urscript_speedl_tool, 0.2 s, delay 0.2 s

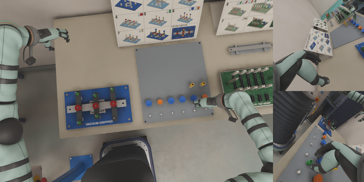R 306 991 100, 0 100 0, -99 0 11, 25, tips 12 21 105, 20 58 106, 6 58 105. L -299 746 311, 0 100 0, -79 0 -62, 50, tips 13 -8 105, 20 -71 106, 5 -71 106. Base. Camera 1042, 0 99 17, 100 0 0

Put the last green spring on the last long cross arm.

speedl(in_tool([0.001, 0.004, 0.074, 0.00, 0.00, 0.00]), a=5) # right
rq_move(175) # right
set_thumb([0.000, 0.000, 0.000]) # right
set_index([0.000, 0.000, 0.000]) # right
set_middle([0.000, 0.000, 0.000]) # right
speedl(in_tool([0.000, 0.000, 0.000, 0.00, 0.00, 0.00]), a=5) # left
rq_move(97) # left
set_thumb([0.000, 0.000, 0.000]) # left
set_index([0.000, 0.000, 0.000]) # left
set_middle([0.000, 0.000, 0.000]) # left
set_base([0.000, 0.000, 0.00])
